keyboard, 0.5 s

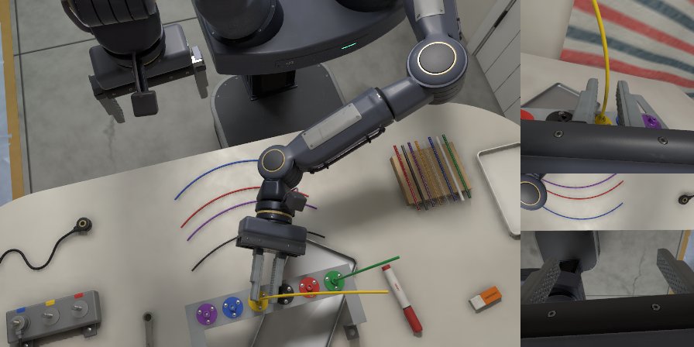R -143 570 319, 0 100 0, -95 0 -32, 110. L 3 782 75, -14 3 -99, -95 -29 12, 20. Camera 941, 0 94 35, 100 1 0

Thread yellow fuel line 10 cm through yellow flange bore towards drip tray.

L> d34 r66 s6 i8 e4 j19
